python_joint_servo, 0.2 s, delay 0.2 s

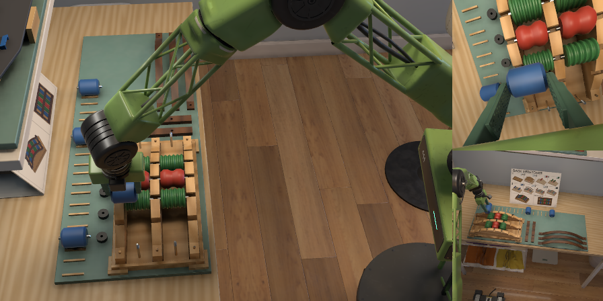R joints -16 45 93 -22 46 -68, 902 173 947, 5 -27 -96, -98 -18 0, 57. Torso joints 648. Base. Camera 605 1011 2001, 5 -68 -73, -100 -9 1
arm.servo_j([-0.280, 0.779, 1.619, -0.388, 0.806, -1.192])
arm.gripper.move(0.057)
torso.move(0.648)
base.move(0.000, 0.000, 0.000)

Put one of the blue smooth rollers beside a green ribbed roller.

arm.servo_j([-0.335, 0.811, 1.688, -0.483, 0.754, -1.041])
arm.gripper.move(0.047)
